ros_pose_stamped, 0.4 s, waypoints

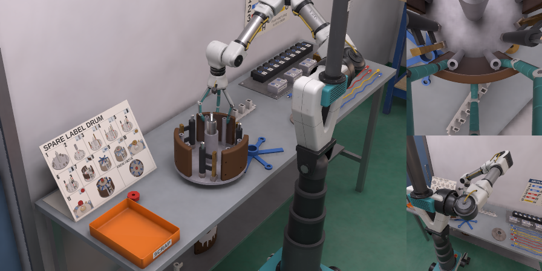R 471 -20 156, 1 -1 -100, 100 -1 1, 64, tips 0 -54 199, 47 27 199, -6 4 199. Base. Camera -795 1623 1463, 52 -64 -56, -77 -63 1
pose: {position: {x: 0.4709, y: -0.0201, z: 0.1564}, orientation: {x: 0.709, y: 0.705, z: 0.000, w: 0.008}}
gripper: {position: 0.0645}
thumb: {thumb_x: 0.0000, thumb_y: -0.0544, thumb_z: 0.1988}
index: {index_x: 0.0472, index_y: 0.0266, index_z: 0.1993}
middle: {middle_x: -0.0062, middle_y: 0.0039, middle_z: 0.1987}
base: {forward: 0.0000, left: 0.0000, turn_left: 0.000}

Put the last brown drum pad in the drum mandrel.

pose: {position: {x: 0.4706, y: -0.0195, z: 0.1506}, orientation: {x: 0.709, y: 0.705, z: 0.000, w: 0.008}}
gripper: {position: 0.0497}
thumb: {thumb_x: 0.0000, thumb_y: -0.0520, thumb_z: 0.1980}
index: {index_x: 0.0420, index_y: 0.0218, index_z: 0.1978}
middle: {middle_x: 0.0007, middle_y: -0.0016, middle_z: 0.1933}
base: {forward: 0.0000, left: 0.0001, turn_left: 0.000}
